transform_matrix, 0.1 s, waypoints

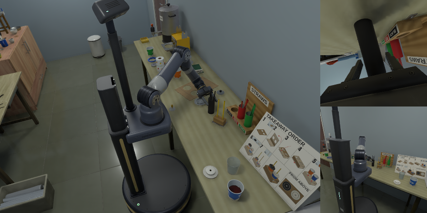R 519 83 877, 16 -92 -37, 99 17 0, 67. Base. Camera -79 -1095 1938, 14 76 -63, 96 -26 -11
matrix: -0.064 0.985 0.159 0.519 0.364 0.172 -0.916 0.083 -0.929 -0.001 -0.369 0.877; gripper: 0.067
base: 0.000 0.000 0.000

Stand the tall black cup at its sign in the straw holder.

matrix: -0.071 0.986 0.154 0.521 0.373 0.169 -0.912 0.074 -0.925 -0.007 -0.380 0.873; gripper: 0.050
base: 0.000 -0.001 0.000
